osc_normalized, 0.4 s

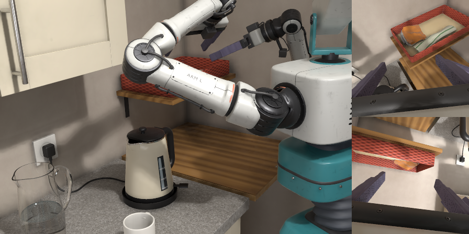R 498 37 417, 75 51 -42, -56 83 0, 127. L 455 203 458, 77 -2 -63, -2 -100 0, 127. Base. Camera -638 871 672, 82 -47 -33, -50 -86 -4

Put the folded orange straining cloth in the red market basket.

done
